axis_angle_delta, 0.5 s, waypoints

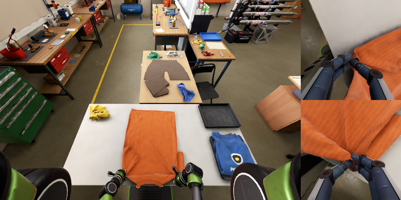R 182 -192 44, 16 1 -99, 63 -77 10, 0, tips 0 -3 144, 12 8 145, -12 6 146. L 184 195 44, 8 0 -100, 92 -38 8, 0, tips 0 4 145, 12 -5 147, -12 -4 146. Base. Head 0 52. Camera 105 1 1043, 62 0 -78, 0 -100 0

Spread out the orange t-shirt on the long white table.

right position: -1.0 0.0 -0.7; rotation: -0.01 0.99 -0.12 1.1; gripper: 0.0; thumb: 0.0 2.8 -1.9; index: 0.0 -2.1 -1.1; middle: 0.0 -2.5 -1.4
left position: -1.0 0.0 -0.7; rotation: -0.02 1.00 -0.06 0.6; gripper: 0.0; thumb: 0.0 -3.0 -2.1; index: 0.0 2.6 -1.6; middle: 0.0 2.3 -1.3
base: 0.0 0.0 0.0
head: 0.0 0.1
